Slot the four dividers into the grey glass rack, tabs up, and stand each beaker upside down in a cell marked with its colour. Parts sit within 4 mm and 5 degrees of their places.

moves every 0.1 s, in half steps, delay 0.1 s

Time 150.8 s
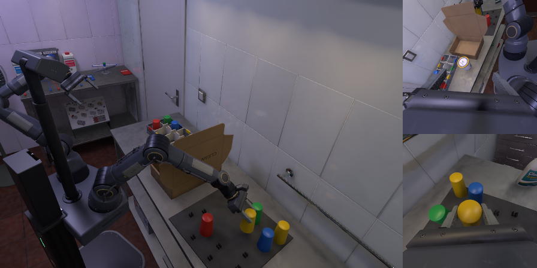C534 R571734431568567470460500408053e465651442 L364655548574566484449540424110e265653515

R473394547
R470396548
R470398548
R469398552500498500500
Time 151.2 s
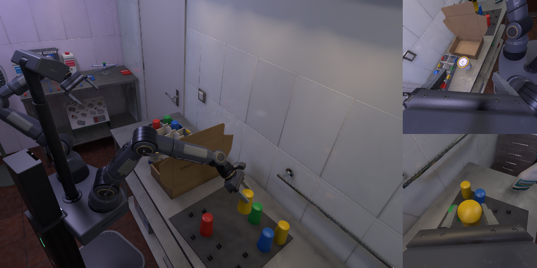C534 R565710441568567470460500408053e455642441 L364655548574566484449540424110e265653515

R467400553500494500500
R466402555500488500500
R466406557500484500500
R462404562502482499500
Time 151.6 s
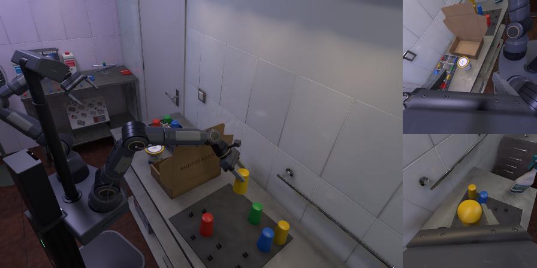C534 R559690452569567473464500407053e446637441 L364655548574566484449540424110e265653515

R462410562500480500500
R459410568500478500500
R458416571500478500500
R455418575500476500500
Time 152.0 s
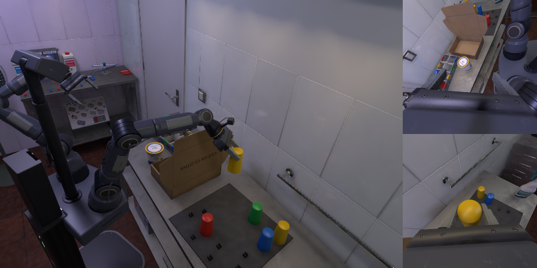C534 R551671466572567484478500402053e439634439 L364655548574566484449540424110e265653515

R452426576500476500500
R447428581501474498500
R446436583500474500500
R443444588500472500500
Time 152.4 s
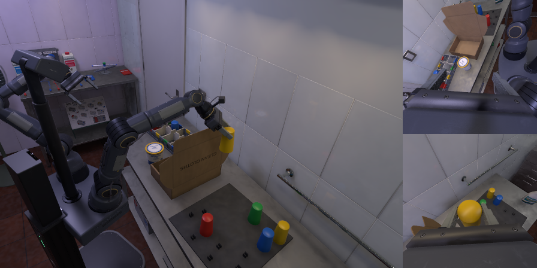C534 R543657480574567495493500400053e436633439 L364655548574566484449540424110e265653515

R441452594502472501500
R439462595502472501500
R436470599500470500500
R436480599500470500500
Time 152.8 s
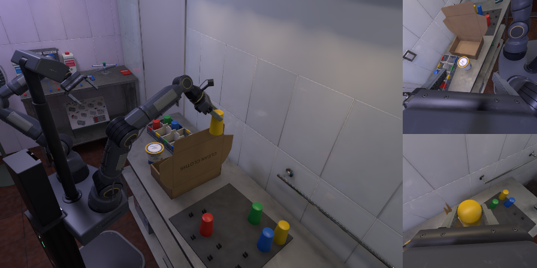C534 R529645501573567512516500401053e436633440 L364655548574566484449540424110e265653515

R434490600500470500500
R433502602500470500500
R434510598500470500500
R435518596502470501500
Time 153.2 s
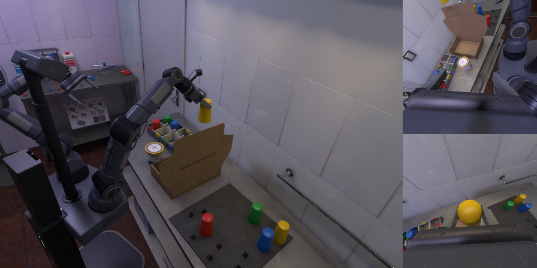C534 R517642520570567525534500406053e439633444 L364655548574566484449540424110e265653515

R434526598502470501500
R435532596500472500500
R437538595500472500500
R438544591502472501500
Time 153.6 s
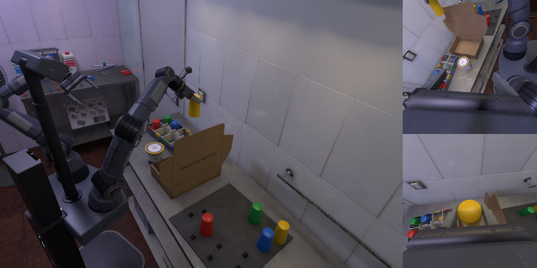C534 R502648543562567541555500416053e441634449 L364655548574566484449540424110e265653515

R439548587502472501500
R439554587500472500500
R441556588500474500500
R445560582500476500500
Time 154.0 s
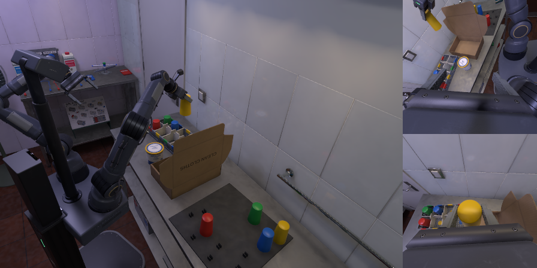C534 R489658562553567552570500429053e445636456 L364655548574566484449540424110e265653515

R443562582502476501500
R443566580502478501500
R446566579500480500500
R449568575500482500500
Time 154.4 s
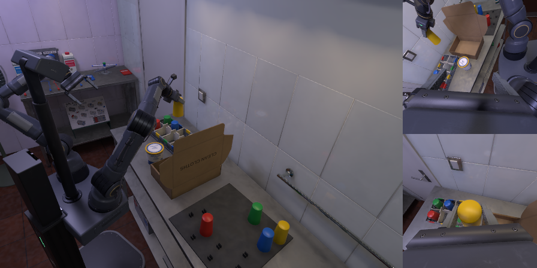C534 R479669577544567560580500440053e449639466 L364655549574566484449540424110e265653515

R449570575500482500500e520530563
R451572574
R453574572
R454574570502498499500
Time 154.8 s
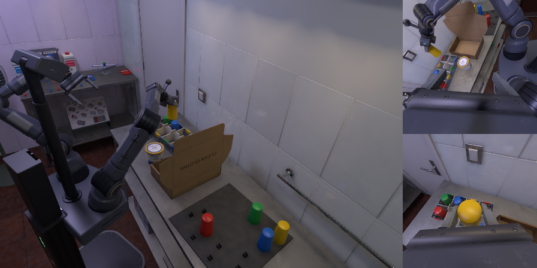C534 R467686596536567564587500451053e452644480 L364655549574566484449540424110e265653515

R455578569
R458576565
R458578565
R460574562
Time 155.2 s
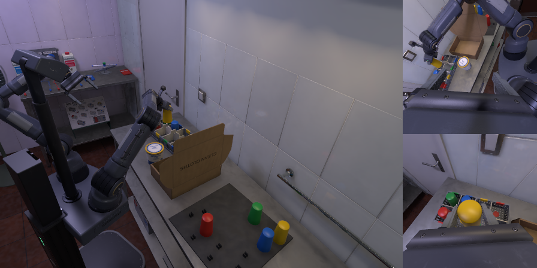C534 R459701609536567565588500452053e449652496 L363655549574566484449540424110e265653515

R467566553
R476548537
R486530521
R494512507
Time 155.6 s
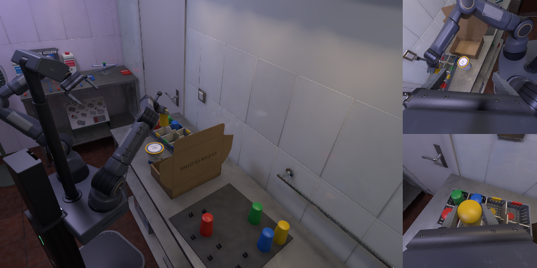C534 R450717623536567565588500452053e445660509 L363655549574566484449540424110e265653515

hold
hold
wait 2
R503498497
R503498495
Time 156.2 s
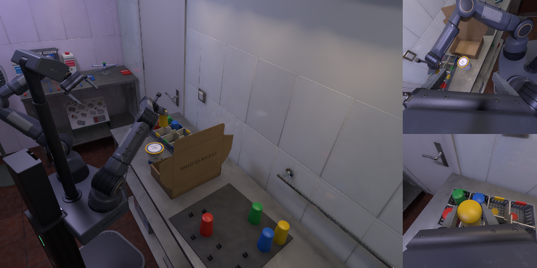C534 R450719624536567565588500452053e444661511 L363655549574565484449540424110e265653515

hold
hold
hold
R501508496
R501520496
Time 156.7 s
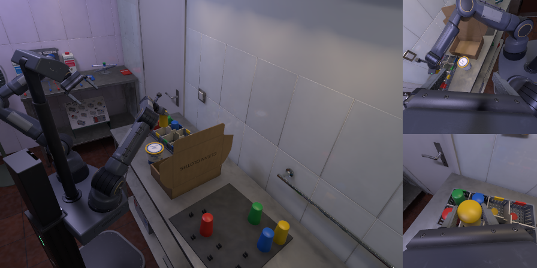C534 R450719624536567565588500452053e444661511 L363655549574565484449540424110e265653515

R501544496
R501562496
R501584496
R501590496
